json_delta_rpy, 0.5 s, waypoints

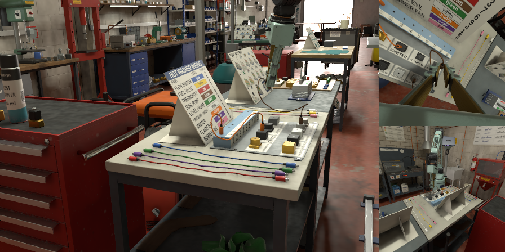R 561 -541 1055, 19 -18 -97, 37 -90 24, 13. Base. Camera 231 980 1315, 40 -87 -28, -91 -41 -3

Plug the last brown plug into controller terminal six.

{"arm": {"position": {"x": 68.2, "y": 71.3, "z": -23.7}, "rotation": {"roll": 20.0, "pitch": -20.7, "yaw": -19.6}, "grip": 0.00}, "base": {"forward": 0.0, "left": -0.1, "turn_left": 0.0}}
